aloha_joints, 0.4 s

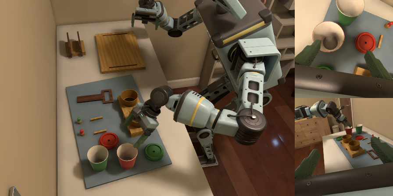R joints 57 30 -3 121 -75 70 -39, 465 -134 269, 16 98 -7, 99 -16 7, 110. L joints 118 73 -87 110 -122 72 62, 578 443 144, 55 20 -81, 34 -94 0, 95. Torso joints 345. Base. Camera 631 1048 1006, -12 -67 -73, -99 12 5
[2.066, 1.274, -1.519, 1.918, -2.122, 1.253, 1.082, 0.86, 0.989, 0.530, -0.057, 2.110, -1.309, 1.222, -0.685, 1.00, 0.345, 0.000, 0.000, 0.000]

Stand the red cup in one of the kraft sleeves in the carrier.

[2.063, 1.275, -1.493, 1.788, -2.098, 1.252, 1.020, 0.86, 0.988, 0.530, -0.057, 2.110, -1.308, 1.223, -0.686, 1.00, 0.345, 0.000, 0.000, 0.000]
